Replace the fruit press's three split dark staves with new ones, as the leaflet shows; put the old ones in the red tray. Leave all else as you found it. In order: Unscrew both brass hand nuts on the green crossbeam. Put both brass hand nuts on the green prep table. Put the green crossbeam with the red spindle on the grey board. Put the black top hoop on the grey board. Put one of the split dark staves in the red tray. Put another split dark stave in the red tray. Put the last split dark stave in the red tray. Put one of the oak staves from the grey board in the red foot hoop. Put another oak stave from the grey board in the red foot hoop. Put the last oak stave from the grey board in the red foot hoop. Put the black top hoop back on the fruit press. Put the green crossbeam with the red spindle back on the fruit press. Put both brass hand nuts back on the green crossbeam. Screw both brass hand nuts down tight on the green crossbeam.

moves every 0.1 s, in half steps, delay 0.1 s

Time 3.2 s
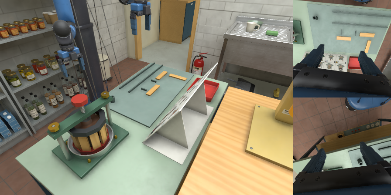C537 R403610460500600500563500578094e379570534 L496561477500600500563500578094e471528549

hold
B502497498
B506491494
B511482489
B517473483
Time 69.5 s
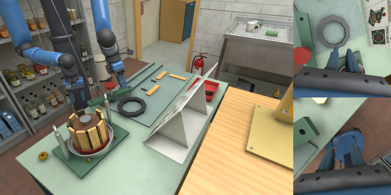C537 R408642438500600500406500465042e338582477 L471609422522597492543483411022e441575501

L401490426499488514500
L406498419502490515500
L412504413506490518500
L418508409506490518500
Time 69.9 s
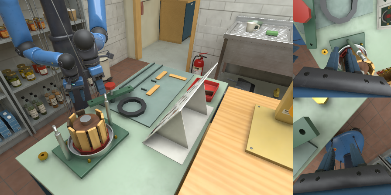C537 R408642438500600500406500465042e338582477 L449607406512599495552489415022e436568486

L428514413505492516500
L448522435503494512500
L471530462501496506500
L488536484500498504500
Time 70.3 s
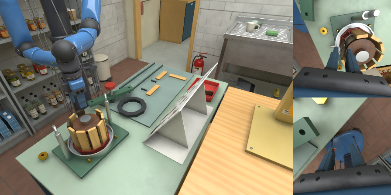C537 R408642438500600500406500465042e338582477 L433611388502600500558499418022e433553468

L498536497499500503486
L503524501498500501500
hold
hold
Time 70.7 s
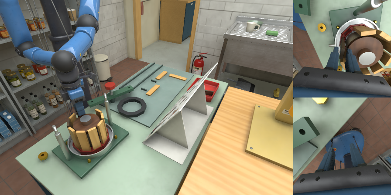C537 R408642438500600500406500465042e338582477 L432618386500600501558501419022e432549465

hold
hold
hold
hold
L500476500
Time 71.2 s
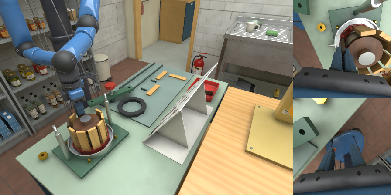C537 R408642438500600500406500465042e338582477 L432618386500600500558500419009e432550465

L498458504
L485464518
L477480536500496500500
L494486557500480500500
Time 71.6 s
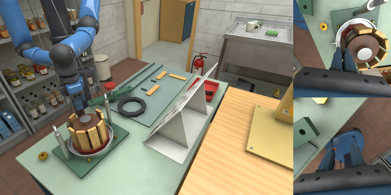C537 R408642438500600500406500465042e338582477 L431612388500600500559500419009e432552468

L520488569500462500500
L559492572501452497500
L591496572504450491500
L607500567504454486500
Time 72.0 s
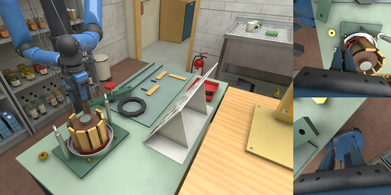C537 R407642438500600500406500465042e338582477 L435609402501600499577499436009e434564481

L609502563502456483500
L611502562501458481500
L611500562501458481500
L612500564499458482500
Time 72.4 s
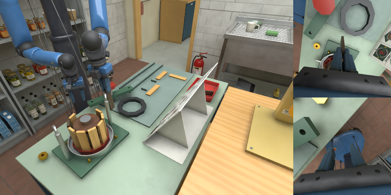C537 R408642438500600500406500465042e338582477 L459609416512599502593489465009e440571491

L612502564496458481500
L612502564495460480500
L611500562495460480500
L611500562493460481500
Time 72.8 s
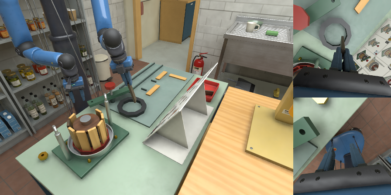C537 R408642438500600500406500465042e338582477 L484609430524597505597476496009e445574500

L611500562492460479500
L611498562491460480500
L611500562490462478500
L611502562487462478500
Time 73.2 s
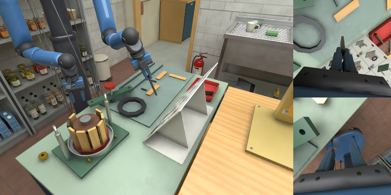C537 R408642438500600500406500465042e338582477 L508609443536593508589464527009e449576506

L612502560487462478500
L612502557485464479500
L615506553482464478500
L614510549474464480500
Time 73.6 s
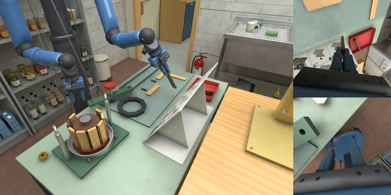C537 R408642438500600500406500465042e338582477 L533610457547588510571455555009e454576510

L614512544468466484500
L615516542460466487500
L616518539456468489500
L615520534453470491500
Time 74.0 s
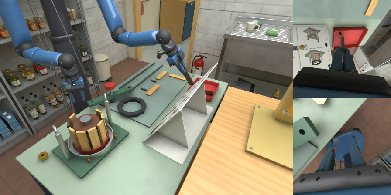C537 R408642438500600500406500465042e338582477 L558613466555583504547465581009e463574512

L613520531454470492500
L596518525460474496500
L571514518468482498500
L539506512483490498500
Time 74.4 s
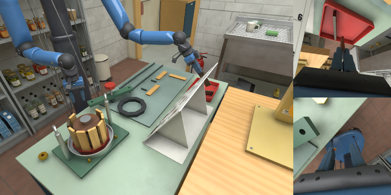C537 R408642438500600500406500465042e338582477 L582617473559580490526493596009e475569514

L514500504
hold
hold
hold
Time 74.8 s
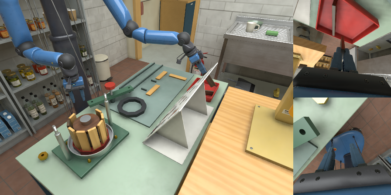C537 R408642438500600500406500465042e338582477 L587618474560579486522500598009e479567515

hold
hold
L500500500
hold
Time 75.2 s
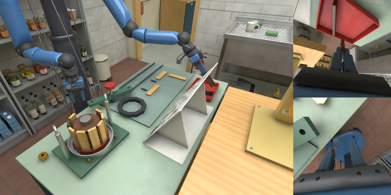C537 R408642438500600500406500465042e338582477 L587618474560579486522500598009e479567515

hold
L499522498
L499544498
L489548502
L480542505
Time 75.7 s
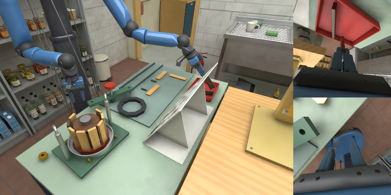C537 R408642438500600500406500465042e338582477 L587624474560579486522500598009e479567514

L469540507
L464540510
L472544507500498500500
L481550504
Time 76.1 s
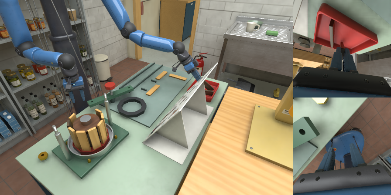C537 R407642438500600500406500465042e338582477 L581632475561578486522500598010e474570516

L492552502
L500548500
L502528499
L500508500
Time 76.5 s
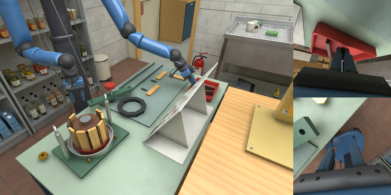C537 R408642438500600500406500465042e338582477 L579643476561578487521500598010e475569515

hold
hold
hold
R477500504 L500500500501500502508
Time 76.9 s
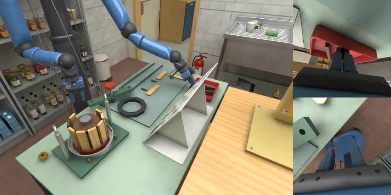C537 R408642438500600500406500465042e338582477 L579644476561578487521500598009e476569515

R452500510
R435500515
R429500517 L497494502
R436500514 L490466503
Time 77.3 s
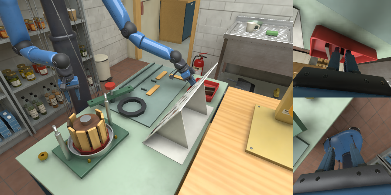C537 R399642440500600500406500465042e331581482 L579644476561578487521500598017e476569515

R453500511 L478442502502504499500
R476500507 L452442489512520500500
L426454474522538501505
R499500498 L407464460530552499500
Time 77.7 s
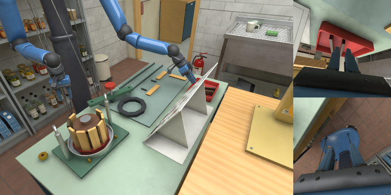C537 R388642443500600500406500465042e323579489 L573634476560579486528496596017e467574518

L395468455533560497500
L389468454533564497500
L388468452533566497500
L390470451532566495500
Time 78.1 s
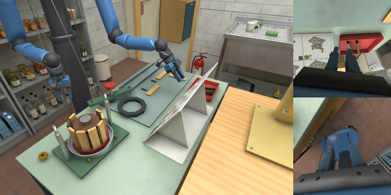C537 R388642442500600500406500465042e323579489 L551626466554582480565475572022e452579522

L391472448531566493500
L391474446530568492500
L392474443530570492500
L393474440531576489500
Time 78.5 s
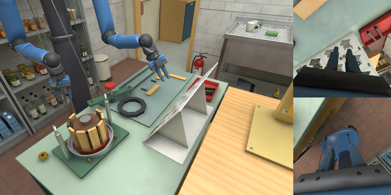C537 R388642443500600500406500465042e323579489 L526620456547585475588458524022e442581526

L394476437530584484500
L396478434530586480500
L398478433530586480500
L398478430529586478500
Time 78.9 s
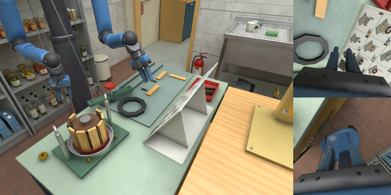C537 R388642443500600500406500465042e323579489 L503614442540586468577450460022e438582527

L399480427526588478500
L399480427525588476500
L399480427522586473500
L399480427520586472500
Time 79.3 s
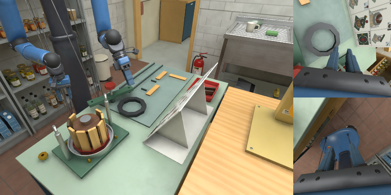C537 R388642443500600500406500465042e323579489 L480610427533587463524454415022e437581522

L400482424520586472500
L404486420518586471500
L408490415515584470500
L414496409510568473500
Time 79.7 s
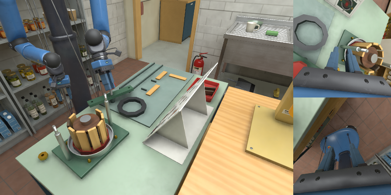C537 R388642443500600500406500465042e323579489 L458606410526586457457470415022e435579512

L421500405504552479500
L427504399503546482500
L432508396503542482500
L436510396501540481500
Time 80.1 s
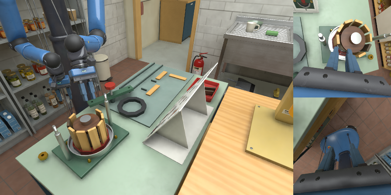C537 R388642443500600500406500465042e323579489 L440606390521585451420486442022e431573496

L441512403499540482500
L456520429500530488500
L474528455500518493500
R501498502 L488534479
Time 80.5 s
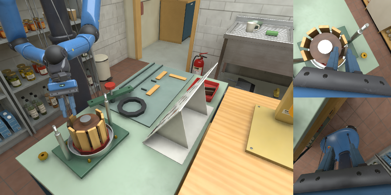C537 R388642442500600500406500465042e323579489 L428610370518583447406499466022e426563480

L497536495497502499486
L500524500
L501508502
hold
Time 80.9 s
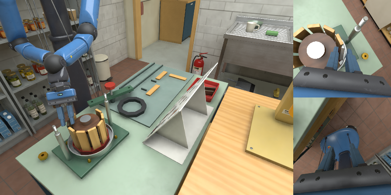C537 R388642443500600500406500465042e323579489 L426617367517582446405500470022e426561478

hold
hold
hold
hold
L500476500
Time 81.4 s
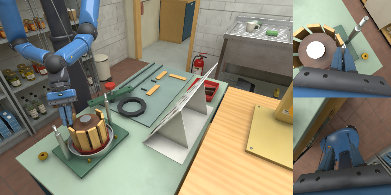C537 R388642443500600500406500465042e323579489 L426617367517582446405500469009e426562478

L496456498
L480464493
L461480493501500502500
L459488513504494511500
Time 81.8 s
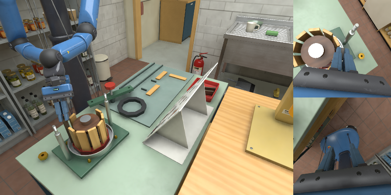C537 R388642443500600500406500465042e323579489 L423610366517582446405500469009e425561477

L465490544507484524500
L480490581511474538500
L499490609514462547500
L537494610509440543500
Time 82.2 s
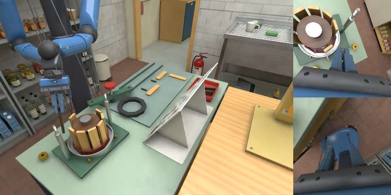C537 R388642442500600500406500465042e323579489 L417607379506588453413482455009e425565483

L568500597506420534500
L589506584503410528500
L598510579501408525500
L599512578499410522500
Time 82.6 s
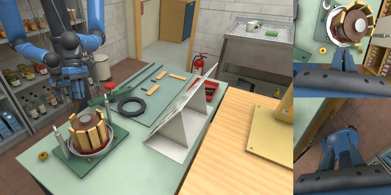C537 R388642443500600500406500465042e323579489 L433607400508591460461466415009e430575498

L601510577496410521500
L602508579492408518500
L602508579490408518500
L599508578487410517500
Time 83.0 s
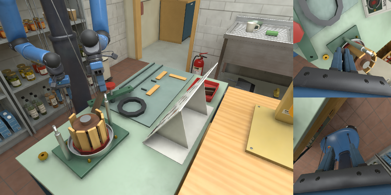C537 R388642443500600500406500465042e323579489 L455609417520592465530461413009e435579511

L599508578486410515500
L601508577483410515500
L601508577481410511500
L600508580478410510500
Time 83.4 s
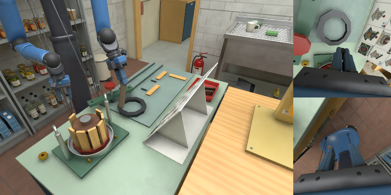C537 R388642443500600500406500465042e323579489 L477611434530591471581460458009e436581522

L600508580476410510500
L599508578472412507500
L599506578471412506500
L601508577468412505500
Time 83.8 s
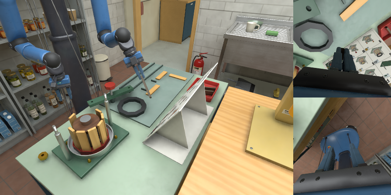C537 R388642443500600500406500465042e323579489 L499613451541589477590465527009e436582530

L604510574464414502500
L605512568463414501500
L607514564463416501500
L611518558468436498500
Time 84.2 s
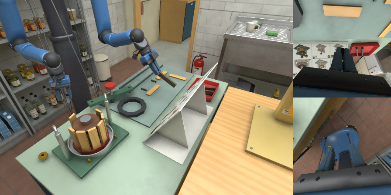C537 R388642443500600500406500465042e323579489 L522615466551585484553484583009e436582531

L612522552479460496500
L614524544488478495500
L616526539494488494500
L616530532495494496500
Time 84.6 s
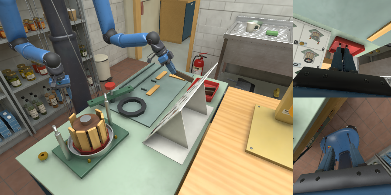C537 R388642443500600500406500465042e323579489 L547621477556582487528496596009e445581527

L616532527495496496500
L615532525497494495500
L613532522497494495500
L595526519497496495500
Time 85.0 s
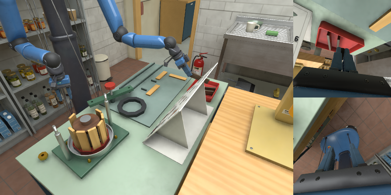C537 R388642443500600500406500465042e323579489 L572628482559580487523499597009e462577522

L572518516498498497500
L538508510
L512500505499500498500
hold
